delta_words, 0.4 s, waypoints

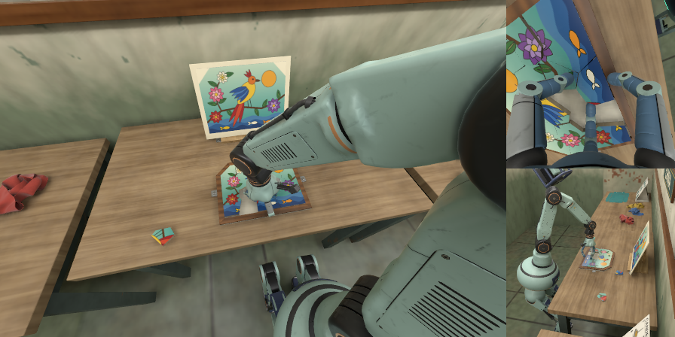R 45 532 245, 18 98 2, -70 15 -70, 59, tips 0 -37 146, 32 19 146, -33 19 146. Base. Head -10 55. Camera 561, 0 82 57, 100 0 0

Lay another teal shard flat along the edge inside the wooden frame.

R right 1 up 19 away 6 tipaway 0 close 7t500504499i495497499m505496499 E500500
